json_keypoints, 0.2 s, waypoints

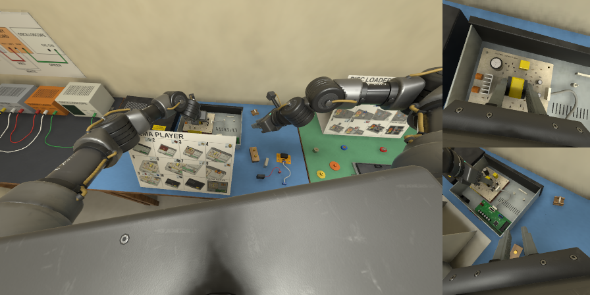R 489 -233 174, 47 33 -82, 58 -82 0, 22. L 667 22 41, 45 -12 -89, -26 -96 0, 37. Base. Camera 114 -11 702, 47 -8 -88, -17 -99 0
{"right": {"points": [432.6, -272.9, 272.4, 477.1, -216.0, 174.2, 501.4, -250.6, 174.3]}, "left": {"points": [613.3, 36.0, 147.0, 659.2, -5.7, 40.4, 674.4, 49.7, 40.7]}, "base": [0.0, 0.0, 0.000]}

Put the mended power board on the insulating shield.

{"right": {"points": [432.5, -272.7, 272.4, 477.0, -215.9, 174.3, 501.3, -250.5, 174.3]}, "left": {"points": [613.3, 35.3, 146.0, 657.1, -12.9, 38.9, 676.2, 57.0, 39.8]}}
